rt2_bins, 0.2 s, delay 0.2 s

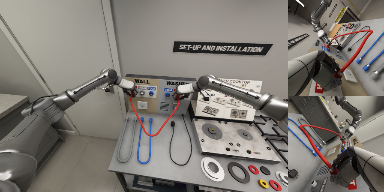R 754 -145 1101, 36 12 -92, -2 99 12, 19, tips 15 31 134, 27 65 136, 7 66 135, -11 47 60. L 750 188 1101, 34 -11 -93, 0 99 -12, 19, tips 15 -31 134, 27 -66 136, 7 -66 135, -11 -47 60. Base. Camera 141 13 1590, 77 11 -62, 14 -99 0

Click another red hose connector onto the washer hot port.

0 133 128 128 128 128 128 246 128 128 128 128 127 127 128 128 128 128 128 128 134 128 128 128 128 128 246 128 128 128 128 128 127 128 128 128 128 128 128 128 128 128
